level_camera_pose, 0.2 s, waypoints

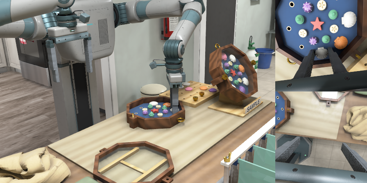R -239 301 1039, 0 100 0, -70 0 -72, 128. L 130 527 1210, 0 100 0, -3 0 100, 42. Base. Camera 566, -2 34 94, 100 5 0
R440575510500600500430500428128 L532632552500600500497500600042 B500500500

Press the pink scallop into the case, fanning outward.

L532631553500600500497500600052
